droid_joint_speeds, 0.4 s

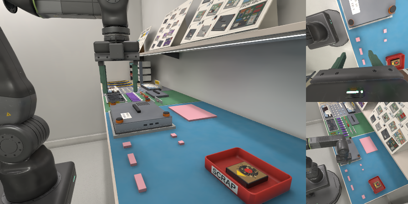R joints 9 2 90 0 89 90, 364 -116 182, -1 0 -100, 99 -16 -1, 70. Torso joints 257. Base. Camera 322 -582 256, 27 93 -24, 96 -29 -3

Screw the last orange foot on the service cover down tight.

done
